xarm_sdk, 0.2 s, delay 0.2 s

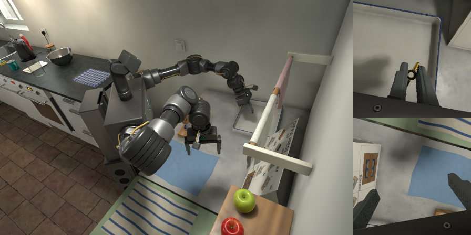R 360 -331 331, 0 0 -100, -98 18 0, 110. L 722 56 144, 38 -32 -87, -64 -77 0, 14. Base. Camera 282 -887 1026, -1 75 -66, 98 -12 -14
right.set_servo_cartesian([360.0, -331.3, 330.9, -179.9, 0.0, -100.5])
right.set_gripper_position(850)
left.set_servo_cartesian([722.0, 55.6, 143.8, 179.8, -29.8, -39.7])
left.set_gripper_position(112)
base.move(0.0, 0.0, 0.0)

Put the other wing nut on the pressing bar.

left.set_servo_cartesian([698.5, 72.0, 153.1, 179.9, -29.7, -44.1])
left.set_gripper_position(78)
